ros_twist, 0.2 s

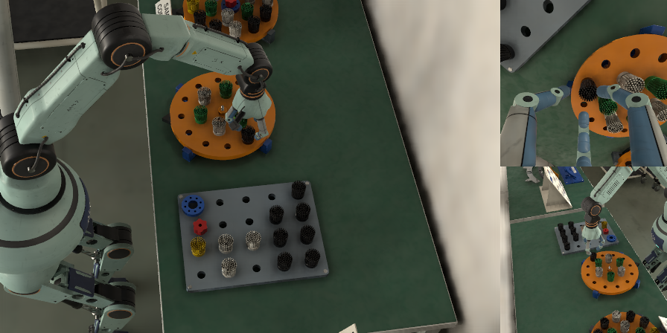R 497 114 117, 1 1 -100, -40 92 0, 47, tips 0 -32 146, 27 16 146, -27 16 146. Base. Camera 310 -954 1649, 9 52 -85, 99 -13 3

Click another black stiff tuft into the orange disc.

twist: {linear: {x: 0.096, y: -0.146, z: 0.076}, angular: {x: 0.00, y: -0.01, z: 0.04}}
gripper: {position: 0.050}
thumb: {thumb_x: 0.000, thumb_y: 0.000, thumb_z: 0.000}
index: {index_x: 0.000, index_y: 0.000, index_z: 0.000}
middle: {middle_x: 0.000, middle_y: 0.000, middle_z: 0.000}
cmd_vel: {linear: {x: 0.000, y: 0.000}, angular: {z: 0.00}}
